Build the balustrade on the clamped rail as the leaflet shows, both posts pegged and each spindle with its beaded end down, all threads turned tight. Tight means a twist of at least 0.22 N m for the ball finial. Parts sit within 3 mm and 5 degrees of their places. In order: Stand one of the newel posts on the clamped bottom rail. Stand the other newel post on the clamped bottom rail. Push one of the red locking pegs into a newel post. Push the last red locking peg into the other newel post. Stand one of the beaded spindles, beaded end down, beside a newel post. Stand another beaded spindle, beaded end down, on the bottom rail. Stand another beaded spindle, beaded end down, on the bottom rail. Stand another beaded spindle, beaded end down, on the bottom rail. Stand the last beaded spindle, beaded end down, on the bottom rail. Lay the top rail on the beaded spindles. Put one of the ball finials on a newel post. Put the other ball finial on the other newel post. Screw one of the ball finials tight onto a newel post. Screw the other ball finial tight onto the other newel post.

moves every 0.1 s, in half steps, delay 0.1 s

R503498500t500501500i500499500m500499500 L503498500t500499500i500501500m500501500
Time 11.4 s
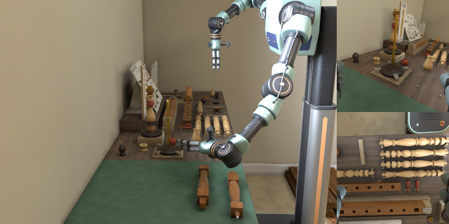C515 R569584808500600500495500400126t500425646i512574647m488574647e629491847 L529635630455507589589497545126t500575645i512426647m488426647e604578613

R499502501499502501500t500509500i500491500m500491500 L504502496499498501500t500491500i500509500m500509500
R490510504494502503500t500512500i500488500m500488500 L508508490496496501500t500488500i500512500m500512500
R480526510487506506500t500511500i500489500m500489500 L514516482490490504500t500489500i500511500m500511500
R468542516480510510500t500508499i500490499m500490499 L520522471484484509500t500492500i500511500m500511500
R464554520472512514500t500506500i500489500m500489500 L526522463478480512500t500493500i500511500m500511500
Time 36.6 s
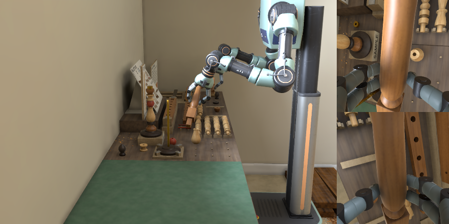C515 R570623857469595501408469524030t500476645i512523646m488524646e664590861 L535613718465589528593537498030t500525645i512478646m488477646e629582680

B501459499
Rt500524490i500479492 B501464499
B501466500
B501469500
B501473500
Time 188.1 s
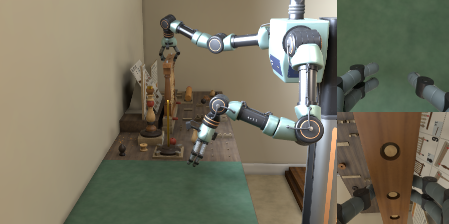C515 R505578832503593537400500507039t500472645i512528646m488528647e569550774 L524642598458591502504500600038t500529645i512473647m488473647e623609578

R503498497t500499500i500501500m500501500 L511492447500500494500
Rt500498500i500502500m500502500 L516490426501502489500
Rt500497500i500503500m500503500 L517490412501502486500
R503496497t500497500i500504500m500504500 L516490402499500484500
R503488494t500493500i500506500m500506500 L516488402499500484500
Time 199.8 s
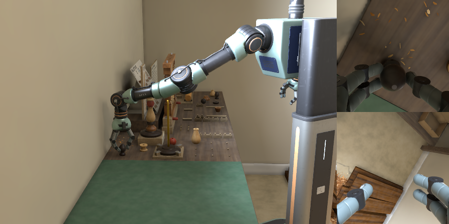C515 R684642836485591539452458577056t500463646i512536647m488536647e741599750 L447662688500600500590500544027t500524645i512479646m488480646e520578667

L506462503t500475489i500519493m500518493
L512442508
L521424514
L527410521t500476490
L532410523
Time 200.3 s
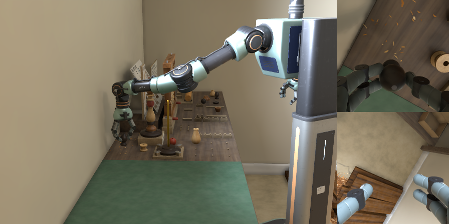C515 R684642836485591539452458577056t500463646i512536647m488536647e741599750 L450648690499600500590501544026t500523645i512480646m488480646e520575656

L529418523500498497500
L523440517
L515460511
L508480503
hold
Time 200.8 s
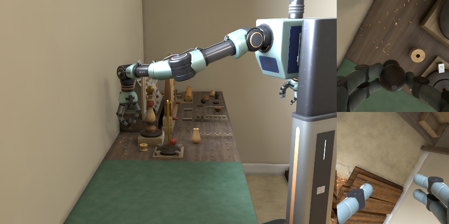C515 R684642836485591539452458577056t500463646i512536647m488536647e741599750 L455632695500600500590500544026t500523645i512480646m488480646e517561646

hold
hold
hold
B502496505
B505490513
B508483523
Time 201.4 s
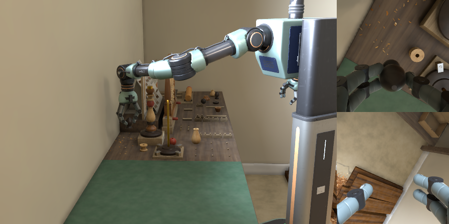C515 R683642836484591539451458577056t500463646i512536647m488536647e741599751 L455632694501600500589499545026t500523645i512480646m488480646e517561646

B511476533
B515469542
B518464550
B522458558
B524454563
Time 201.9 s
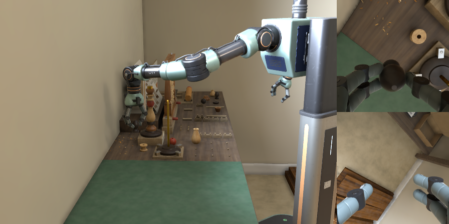C515 R672642852479591537441458569056t500463646i512536647m488536647e740599776 L465632680501600500582499557026t500523645i512480646m488480646e533561641

B526450570
B528447576
B529446576
B531443580
B531442582
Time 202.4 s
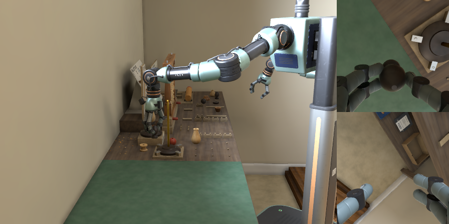C515 R643642878470591530425458552056t500463646i512536647m488536647e729599822 L489632658501600500565499576026t500523645i512480646m488480646e565561638

B530444579
B530444579
B529446575
B528448573
B525452567
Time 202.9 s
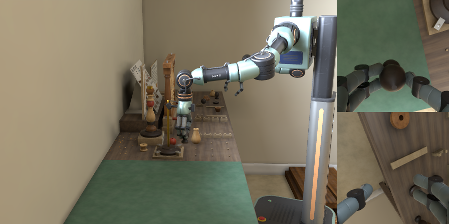C515 R604642898463591520413458527056t500463646i512536647m488536647e702599870 L522632642500600500539499592026t500523645i512480646m488480646e600561645

B522457561
B520462554
B517468546
B513473537
B509480527
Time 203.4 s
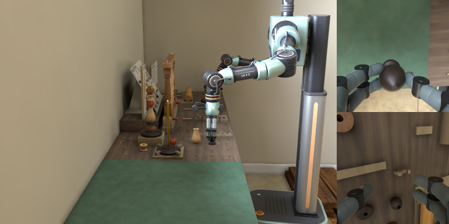C515 R572642904459591511409458507056t500463646i512536647m488536647e674599898 L549632636500600500518500598026t500523645i512480646m488480646e624561656

B506487518
hold
hold
hold
hold
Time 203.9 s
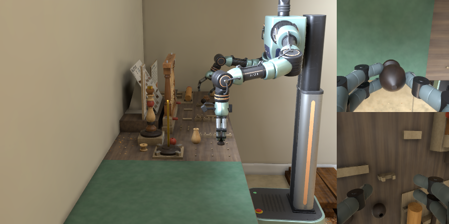C515 R563642904459591508409458502056t500463646i512536647m488536647e666599905 L556632636500600500512500599026t500523645i512480646m488480646e630561660

hold
hold
R506500513499500499500t500502500i500499500m500499500
R513500526497502494500t500506499i500496500m500496500
R523502546498504489500t500503500i500498500m500498500
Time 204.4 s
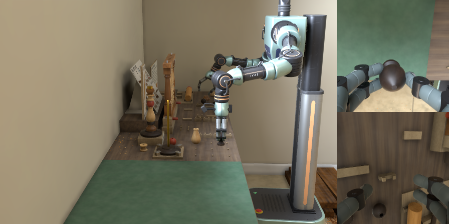C515 R564642905459591508409459502055t500464646i512536647m488536647e666598905 L556632635501600500512499599026t500523645i512480646m488480646e630561660

R533502562498506486500t500499500
R542502575495506483500t500498500
R547498581494506481500
R550496584495508483500
R551496583495508483500
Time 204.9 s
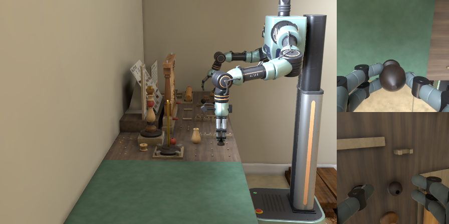C515 R573643922473596507404472508051t500465646i512534647m488534647e669582919 L556632635501600501512499599026t500523645i512480646m488480646e630561660

R551496583495508483500
R550498582496508484500
R547502584495508486500
R543508588496506487500
R534514588496506487500
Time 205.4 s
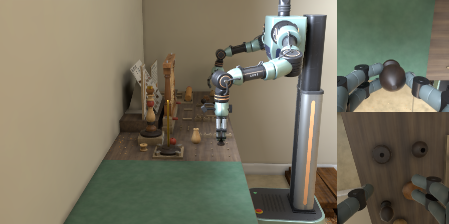C515 R587643944488599504402487517051t500465645i512534647m488534647e669563929 L556632635500600501512499599026t500523645i512480646m488480646e630561660

R526520588496508487500
R516526580498508489500
R510530570498506491500
R502524550500504494500
R500516530502502496500
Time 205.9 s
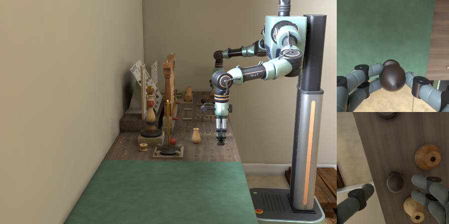C515 R593649966498600499403498523051t500465645i512534647m488534647e660575924 L556632636500600500512500599026t500523645i512480646m488480646e630561660

R501506513
hold
hold
hold
R500500500
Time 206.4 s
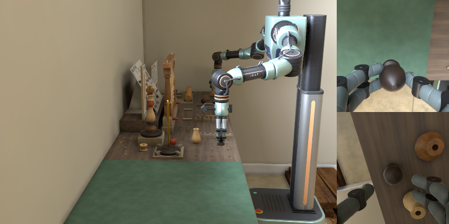C515 R593651970500600500403500524051t500465645i512534647m488534647e655578922 L556632636500600500512499599026t500523645i512480646m488480646e630561660

hold
R501502499
R501504499
R502512496
R499520496
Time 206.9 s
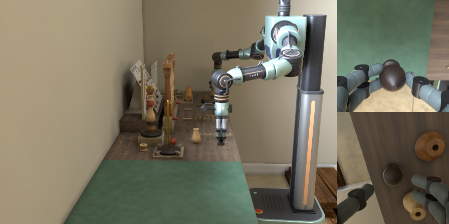C515 R593652970500600500403500524051t500465645i512534647m488534647e654578922 L556632636500600500512499599026t500523645i512480646m488480646e630561660

R499524496
R500526497500502500500
R501526499
R501524499
R501520499t500505500i500495500m500495500
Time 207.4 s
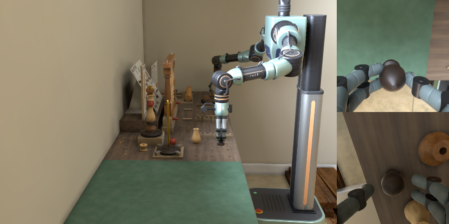C515 R593658970500600500403500525051t500465645i512534647m488534647e652582919 L556632636501600500512499599026t500523645i512480646m488480646e630561660

R503514500
R501506501t500505500i500495500m500495500
Rt500505500i500495500m500495500
R501500499t500505500i500495500m500495500
Rt500505500i500495500m500495500
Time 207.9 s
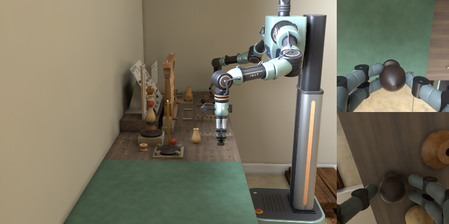C515 R593662970500600500403500525041t500471646i512528647m488528647e650583918 L556632636500600500512499599026t500523645i512480646m488480646e630561660

Rt500505500i500495500m500495500
Rt500505500i500495500m500495500
Rt500501500i500495500m500498500
Rt500505499i500497499m500496499
Rt500515494i500490496m500489496
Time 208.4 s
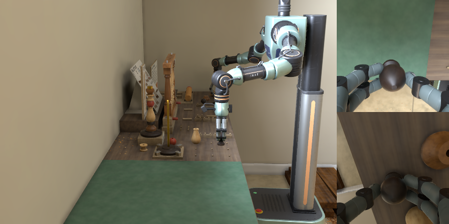C515 R593662969500600500403500525031t500475646i512522647m488523647e650583918 L556632635501600500512500599026t500523645i512480646m488480646e630561660

Rt500524490i500483494m500482494
Rt500526488i500481493m500480492
Rt500525489m500480493
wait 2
R501492499
R503484497500498500500
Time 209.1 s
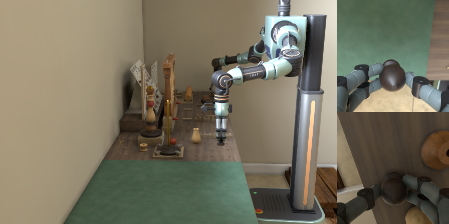C515 R593662969500600500403500525026t500478645i512521646m488522646e650583918 L556632636500600500512499599026t500523645i512480646m488480646e630561660

R505472490500494500500
R505462482500488500500
R504454469500480500500
R504456453499472501500
R498458445499466501500
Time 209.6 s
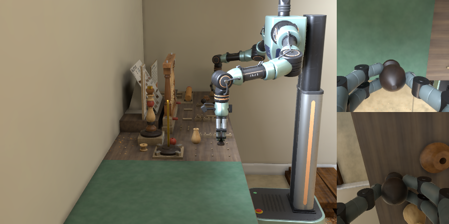C515 R593654965500600500401500516026t500478645i512521646m488522646e657580921 L556632636500600500512499599026t500523645i512480646m488480646e630561660

R493462442499464501500
R489468440499464501500
R483470440500464500500
R479472441500464500500
R474474442500464500500 Lt500475489i500518494m500518494
